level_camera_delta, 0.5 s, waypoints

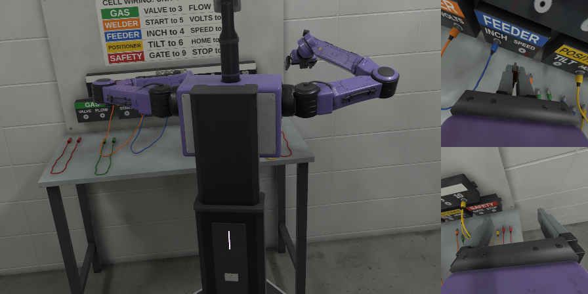R 306 520 1978, -7 59 81, 100 0 8, 94. L -209 677 2010, -20 70 68, 96 0 28, 14. Base. Camera 1628, -2 41 91, 100 6 0

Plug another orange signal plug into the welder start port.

R500500500 L435368477500505500486 B500500500
